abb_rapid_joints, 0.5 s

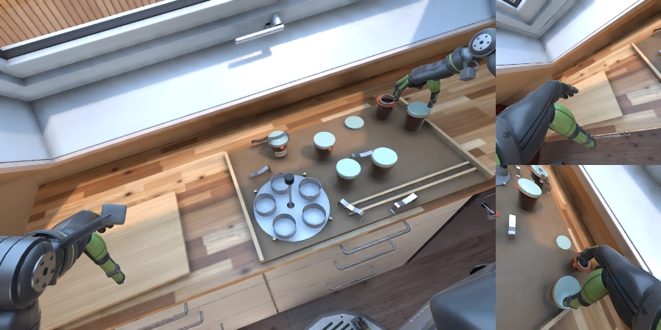R joints 70 76 -51 59 101 -76 -44, 485 -587 132, 2 -1 -100, 91 41 1, 83, tips 15 -2 124, 24 96 126, 6 95 126, -10 40 66, -21 39 59. L joints 106 66 -66 103 83 -96 35, 463 335 307, 0 0 -100, -100 0 0, 96, tips 15 12 123, 21 -106 124, 4 -106 125, -13 -107 122, -28 -104 102. Torso joints 433. Base. Camera 149 156 720, 60 -23 -77, -53 -84 -16
T_ROB_R: MoveAbsJ [70.1,76.1,-51.2,59.5,100.9,-75.9,-44.4], vmax, fine, tool0;
T_ROB_R: g_MoveTo 82.8;
T_ROB_R: Set_thumb [15.0,-2.2,124.4];
T_ROB_R: Set_index [24.0,95.6,125.5];
T_ROB_R: Set_middle [6.2,95.5,125.5];
T_ROB_R: Set_ring [-9.9,40.3,65.7];
T_ROB_R: Set_little [-21.1,39.3,59.2];
T_ROB_L: MoveAbsJ [106.4,66.3,-66.4,103.4,83.2,-96.4,35.1], vmax, fine, tool0;
T_ROB_L: g_MoveTo 96.0;
T_ROB_L: Set_thumb [15.1,12.0,123.1];
T_ROB_L: Set_index [21.1,-105.6,124.2];
T_ROB_L: Set_middle [4.0,-106.2,125.3];
T_ROB_L: Set_ring [-12.5,-106.9,121.5];
T_ROB_L: Set_little [-28.1,-104.4,102.2];
Set_torso [433.4];
Set_base [0.0,0.0,0.0];

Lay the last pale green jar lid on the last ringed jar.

T_ROB_R: MoveAbsJ [75.4,63.2,-53.2,59.4,87.7,-72.9,-26.7], vmax, fine, tool0;
T_ROB_R: g_MoveTo 82.6;
T_ROB_R: Set_thumb [15.0,-2.1,124.4];
T_ROB_R: Set_index [23.9,95.4,125.6];
T_ROB_R: Set_middle [6.2,95.3,125.6];
T_ROB_R: Set_little [-21.0,39.7,58.9];
T_ROB_L: MoveAbsJ [106.4,66.4,-66.3,103.5,83.2,-96.5,35.1], vmax, fine, tool0;
T_ROB_L: Set_thumb [15.0,12.0,123.1];
Set_base [0.1,0.1,0.0];
